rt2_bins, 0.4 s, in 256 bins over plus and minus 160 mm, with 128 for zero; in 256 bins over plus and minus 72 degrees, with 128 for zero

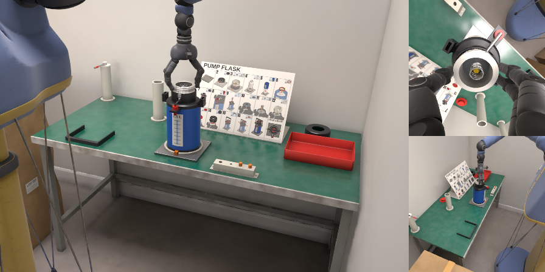R 672 -339 309, 1 2 -100, -57 82 1, 88, tips 0 -59 177, 15 52 178, -15 52 178. Base. Camera -838 -968 846, 85 30 -43, 34 -94 2

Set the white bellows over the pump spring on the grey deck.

0 128 128 128 128 128 128 83 128 115 128 128 141 129 128 142 129 128 128 128
